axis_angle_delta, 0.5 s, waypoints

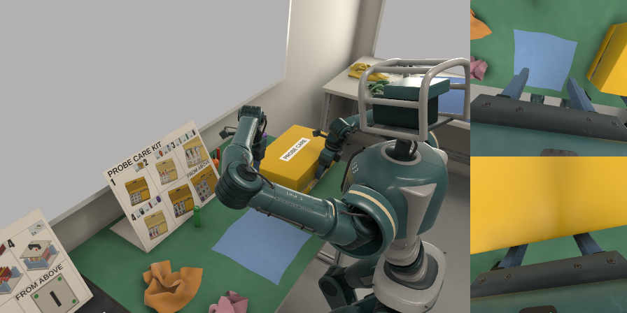R 328 -259 869, 18 0 -98, 2 -100 0, 80. L 418 139 1045, 1 -1 -100, 0 -100 1, 69. Base. Camera -109 931 1753, 49 -67 -56, -81 -59 0

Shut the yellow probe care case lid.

right position: -0.3 -0.1 -1.2; rotation: 0.07 0.87 0.49 0.5; gripper: 7.8
left position: 0.0 -0.1 0.0; rotation: 0.55 0.79 0.27 0.8
base: 0.0 0.0 0.0
